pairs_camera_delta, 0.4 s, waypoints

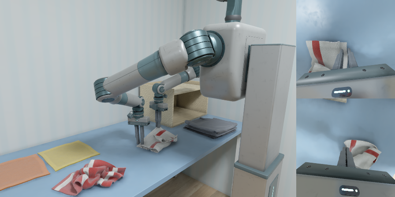R 69 187 1425, -1 98 22, 70 16 -69, 3. L -49 274 1290, 6 98 19, -92 -2 40, 18. Base. Camera 563, 1 -98 -22

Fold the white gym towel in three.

R: position x=+0 y=+0 z=+0 rotation rx=+0.0 ry=-0.1 rz=-0.1 grip=-1 | L: position x=+5 y=+3 z=-1 rotation rx=+0.3 ry=-0.1 rz=+0.2 grip=-10 | base forward=+0 left=+0 turn_left=+0.0
